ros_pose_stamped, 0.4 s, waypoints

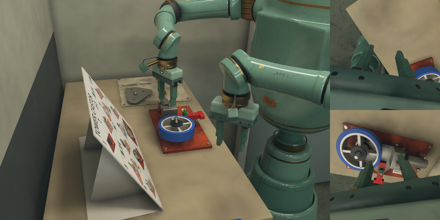R 447 -189 127, 0 0 -100, 15 -99 0, 55. L 448 155 145, -1 0 -100, 54 -84 0, 49. Base. Camera 938 689 625, -42 -77 -47, -88 48 0
right_pose: {position: {x: 0.4475, y: -0.1886, z: 0.1266}, orientation: {x: -0.997, y: -0.073, z: 0.001, w: 0.002}}
right_gripper: {position: 0.0547}
left_pose: {position: {x: 0.4479, y: 0.1552, z: 0.1448}, orientation: {x: -0.959, y: -0.282, z: 0.003, w: 0.001}}
left_gripper: {position: 0.0492}
base: {forward: 0.0000, left: 0.0000, turn_left: 0.000}

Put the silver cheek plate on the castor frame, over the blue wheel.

right_pose: {position: {x: 0.4415, y: -0.3270, z: 0.1304}, orientation: {x: -0.956, y: -0.294, z: 0.001, w: -0.001}}
left_pose: {position: {x: 0.4479, y: 0.1553, z: 0.1448}, orientation: {x: -0.959, y: -0.282, z: 0.002, w: 0.001}}
